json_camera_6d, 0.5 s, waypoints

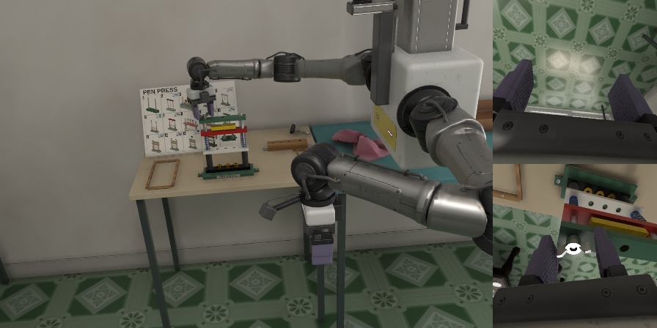R -160 -187 1767, 9 89 44, 90 -26 35, 46. L 144 158 956, 8 89 45, -2 -45 89, 94. Base. Camera 1628, -8 -89 -45
{"right": {"position": [-0.160, -0.187, 1.767], "rotation": [-0.431, -0.367, 0.824, 0.898, -0.264, 0.352], "gripper": 0.046}, "left": {"position": [0.144, 0.158, 0.956], "rotation": [-0.997, 0.082, 0.014, -0.025, -0.447, 0.894], "gripper": 0.094}, "base": [0.000, 0.000, 0.000]}

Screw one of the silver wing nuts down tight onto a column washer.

{"right": {"position": [-0.159, -0.188, 1.767], "rotation": [-0.475, -0.356, 0.805, 0.876, -0.280, 0.393], "gripper": 0.000}, "left": {"position": [0.144, 0.158, 0.956], "rotation": [-0.997, 0.082, 0.014, -0.025, -0.447, 0.894], "gripper": 0.094}, "base": [0.000, 0.000, 0.000]}
